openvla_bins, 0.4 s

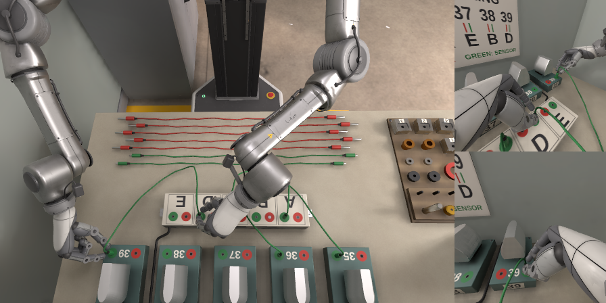R -318 252 733, 57 51 64, -36 86 -36, 1, tips 16 38 135, 17 63 136, 7 48 73, -11 44 65. L -66 165 747, -51 14 85, 38 -85 36, 3, tips 16 -36 134, 18 -62 135, 7 -47 74, -11 -45 65. Base. Camera 844, -4 -40 -92

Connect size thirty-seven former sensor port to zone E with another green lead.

115 92 101 133 105 133 21 128 127 128 128 129 128 128 127 131 128 127 131 161 106 95 121 150 114 18 128 127 128 128 127 128 128 129 131 128 129 132 128 128 128
